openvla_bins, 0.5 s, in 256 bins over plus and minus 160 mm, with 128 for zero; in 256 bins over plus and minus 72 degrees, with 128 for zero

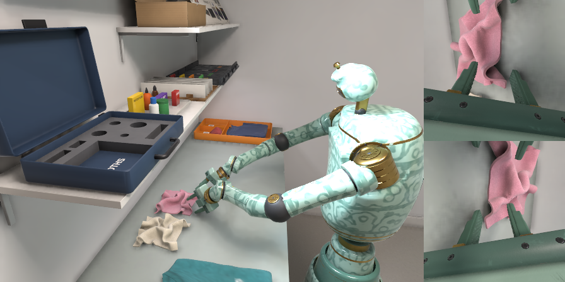R -50 246 1417, -76 65 11, -63 -67 -39, 43. L -82 286 1323, -60 43 67, 52 85 -7, 57. Base. Camera 1606, 0 -92 -38

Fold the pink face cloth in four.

125 130 128 128 128 128 101 125 128 131 128 128 128 131 128 128 128
